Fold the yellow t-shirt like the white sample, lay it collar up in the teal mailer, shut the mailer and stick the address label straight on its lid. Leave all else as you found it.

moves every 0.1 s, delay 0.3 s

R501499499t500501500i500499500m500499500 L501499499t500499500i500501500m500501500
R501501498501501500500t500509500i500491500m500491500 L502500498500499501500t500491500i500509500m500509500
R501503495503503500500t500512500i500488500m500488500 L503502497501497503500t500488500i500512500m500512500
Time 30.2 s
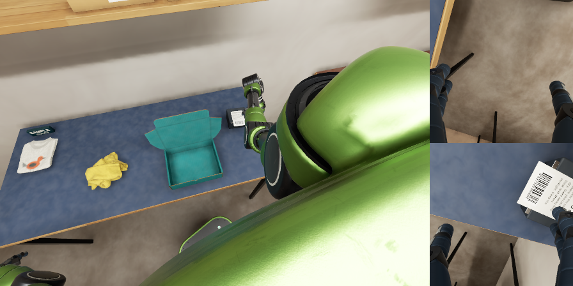C561 R553709405500600500438500578126t500425646i512574647m488574647e539637334 L321709220500600500563500422126t500575645i512426647m488426647e394638218 E462560

R500504494505505500500t500511499i500489499m500489499 L505504497501495505500t500489500i500511500m500511500
R500504494506507500500t500510499i500490499m500490499 L505505498501493506500t500489500i500511500m500511500
R499505494506509500500t500511500i500489500m500489500 L506506500501491506500t500489500i500511500m500511500
R499506495507510499500t500512500i500488500m500488500 L505506500502490507500t500489500i500511500m500511500
R498507495508512499500t500512500i500488500m500488500 L506507500502488508500t500489500i500511500m500511500
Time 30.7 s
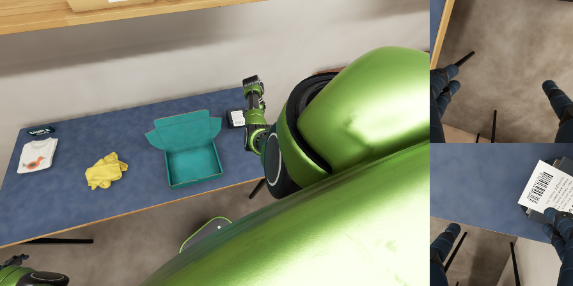C561 R553710404500600503440498580108t500437646i512562647m488562647e539639331 L322710219497600500565502424108t500564646i512438647m488438647e396639217 E462560

R498507495510513499500t500512500i500488500m500488500 L505507500502487509500t500489500i500511500m500511500
R498507493510515500500t500502500i500499500m500499500 L506506500502485510500t500489500i500511500m500511500
R499506492510517500500t500512499i500491500m500491500 L507506500503483510500t500496500i500504500m500504500
R499505492510518501500t500504500i500496500m500496500 L508505499503482510500t500483497i500513498m500513498
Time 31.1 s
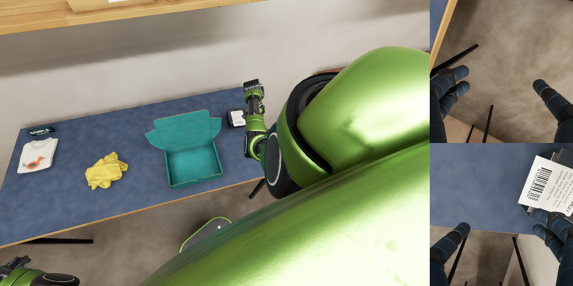C561 R552713403502599511450491586080t500451645i512548647m488548647e539643326 L323712219488599501573509432082t500550646i512451647m488451647e401643216 E462560

R499504492510518501500t500511499i500491499m500491499 L509504499503482510500t500494499i500504499m500504499
R499503491510518501500t500524495i500480497m500480497 L510503499503482509500t500482496i500514498m500514498
R499502490509519501500t500498500i500500501m500500501 L510503499503481508500t500506501i500496501m500496501
R499501489509519501500i500506501m500506501 L511502499504481508500i500495501m500495501
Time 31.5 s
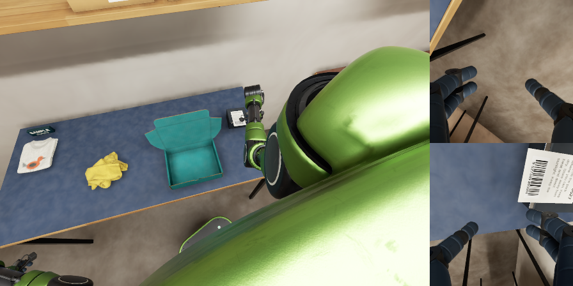C561 R551715401505597523468480593061t500461645i512539647m488539647e539647319 L325715220476597500583520449059t500538645i512462647m488462647e408647214 E462560

R499501488508519501500 L511501498504481507500
R499500487508519502500t500495501 L513500498504481507500
R499500487507519503500 L513499498504481506500
R498499486506520503500 L514499498504480506500
